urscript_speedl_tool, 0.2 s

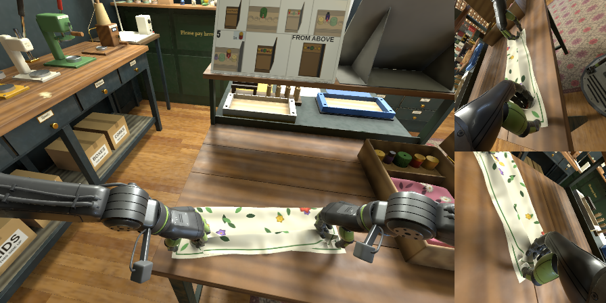R 279 519 272, 16 99 -4, -59 13 80, 24, tips 15 27 124, 21 65 125, 4 67 125, -13 68 121, -28 69 109. L -91 517 250, -13 99 9, -95 -10 -30, 41, tips 15 -18 124, 21 -75 125, 3 -75 125, -12 -75 122, -28 -77 109. Base. Head 0 40. Camera 537, 1 64 76, 100 -2 0

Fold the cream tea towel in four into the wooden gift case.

speedl(in_tool([-0.013, -0.023, -0.003, 0.00, 0.00, 0.00]), a=5) # right
rq_move(186) # right
set_thumb([0.000, 0.000, 0.000]) # right
set_index([0.001, 0.008, 0.004]) # right
set_middle([0.000, 0.000, 0.000]) # right
set_ring([0.000, 0.000, 0.000]) # right
set_little([0.000, 0.000, 0.000]) # right
speedl(in_tool([-0.005, 0.039, 0.001, 0.00, 0.00, 0.00]), a=5) # left
rq_move(150) # left
set_thumb([0.000, 0.000, 0.000]) # left
set_index([0.000, 0.000, 0.000]) # left
set_middle([0.000, 0.000, 0.000]) # left
set_ring([0.000, 0.000, 0.000]) # left
set_little([0.000, 0.000, 0.000]) # left
set_base([0.000, 0.000, 0.00])
set_head([0.00, 0.00])
